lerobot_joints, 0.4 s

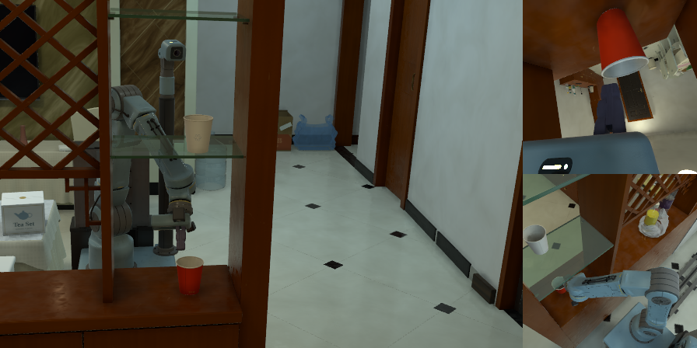R joints -31 7 3 123 -68 32 85, 486 196 1110, 67 -3 -75, 14 99 9, 0. Torso joints 518. Base. Camera 2190 67 1839, -94 19 -29, 18 98 5
{"j1.pos": -30.9, "j2.pos": 6.5, "j3.pos": 3.4, "j4.pos": 122.7, "j5.pos": -67.7, "j6.pos": 32.3, "j7.pos": 84.8, "grip.pos": 0, "t1.pos": 517.8, "forward.pos": 0.0, "left.pos": 0.0, "turn_left.pos": 0.0}

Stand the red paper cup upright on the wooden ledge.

{"j1.pos": -30.9, "j2.pos": 6.5, "j3.pos": 3.4, "j4.pos": 122.7, "j5.pos": -67.7, "j6.pos": 32.4, "j7.pos": 84.7, "grip.pos": 44, "t1.pos": 517.8, "forward.pos": 0.0, "left.pos": -0.1, "turn_left.pos": 0.0}
